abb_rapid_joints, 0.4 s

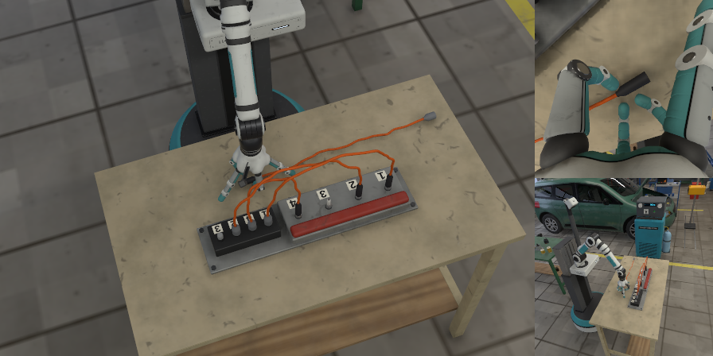R joints 8 38 106 -3 35 168, 574 -78 817, 1 -3 -100, -99 -12 0, 34, tips 0 -25 133, 111 -36 131, 15 20 133, -15 20 133, -111 -36 131. Torso joints 654. Base. Camera 1724 -279 2618, -53 11 -84, 27 96 -4
MoveAbsJ [7.9,38.0,106.4,-3.3,35.0,167.9], vmax, fine, tool0;
g_MoveTo 34.2;
Set_thumb [0.0,-25.1,132.5];
Set_index [111.0,-36.3,130.9];
Set_middle [15.0,20.2,133.0];
Set_ring [-14.8,20.2,132.5];
Set_little [-111.1,-36.2,130.8];
Set_torso [653.9];
Set_base [0.0,0.0,0.0];

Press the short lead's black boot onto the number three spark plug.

MoveAbsJ [7.9,40.1,105.9,-3.8,33.3,168.5], vmax, fine, tool0;
Set_index [113.0,-37.0,128.8];
Set_middle [15.2,20.2,132.9];
Set_ring [-15.2,20.1,133.0];
Set_little [-112.8,-37.1,129.3];
